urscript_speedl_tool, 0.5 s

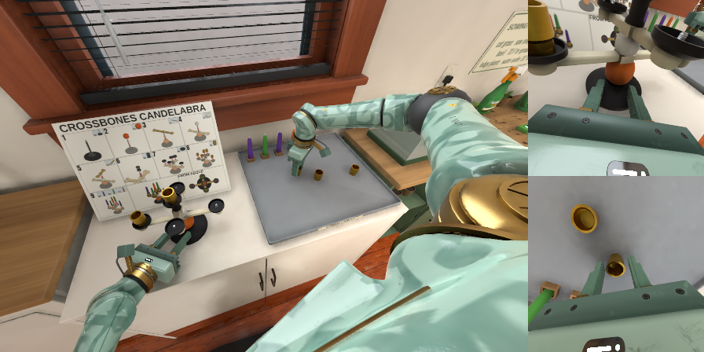R 126 518 507, -1 100 0, -54 0 -84, 42. L -244 524 251, 27 30 91, 96 0 -29, 41. Base. Head -37 48. Camera 551, 0 74 67, 100 0 0

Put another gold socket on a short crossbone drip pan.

speedl(in_tool([-0.001, 0.000, -0.024, 0.00, 0.00, 0.00]), a=5) # right
rq_move(201) # right
speedl(in_tool([0.000, 0.000, 0.000, 0.00, 0.00, 0.00]), a=5) # left
rq_move(162) # left
set_base([0.000, 0.000, 0.000])
set_head([0.00, 0.00])
